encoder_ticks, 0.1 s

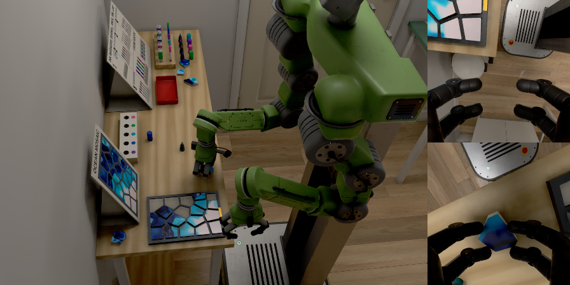R joints -16 -20 10 116 131 133 79, 320 -128 25, 0 0 -100, 37 93 0, 27, tips 18 -25 131, 18 18 131, -18 22 130, -18 -18 130. L joints -2 -45 29 134 109 160 118, 234 193 126, 0 0 -100, -99 -11 0, 40, tips 19 28 131, 18 -28 130, -18 -28 131, -18 28 130. Torso joints 774. Base. Camera 435 855 1302, -9 -65 -75, -99 9 4
1866,1816,2160,3367,3539,3563,2941,27,18,-25,131,18,18,131,-18,22,130,-18,-18,130,2027,1531,2374,3571,3291,3871,3387,40,19,28,131,18,-28,130,-18,-28,131,-18,28,130,774,0,0,2048

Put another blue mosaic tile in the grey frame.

1808,1864,2185,3341,3476,3652,3039,12,18,-19,128,18,8,126,-18,14,127,-18,-8,126,2028,1531,2375,3570,3291,3871,3385,40,19,28,131,18,-28,130,-18,-28,130,-18,28,130,774,0,0,2048
